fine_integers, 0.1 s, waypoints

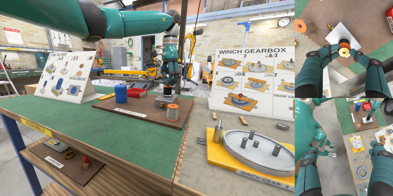R 366 -109 467, -10 62 -78, 99 17 1, 126, tips 0 -75 146, 12 74 147, -12 74 147. L 592 368 121, 0 0 -100, 43 90 0, 25, tips 0 22 144, 12 -20 146, -12 -19 146. Base. Head 46 17. Camera 172 67 204, 66 69 -30, 72 -70 0
36632,-10866,46670,-16563,-19614,-5876,12610,0,-7490,14558,1152,7362,14674,-1152,7362,14674,59159,36777,12087,6904,30603,23,2453,0,2215,14424,1152,-1951,14566,-1152,-1946,14602,0,0,0,8012,3035

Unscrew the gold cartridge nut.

36630,-10877,46676,-16603,-19599,-5871,12610,0,-7487,14559,1151,7360,14675,-1151,7360,14675,59145,36808,12154,17697,25928,-20,2365,0,2145,14492,1151,-1917,14566,-1151,-1957,14596,-8,-19,1,7987,3026
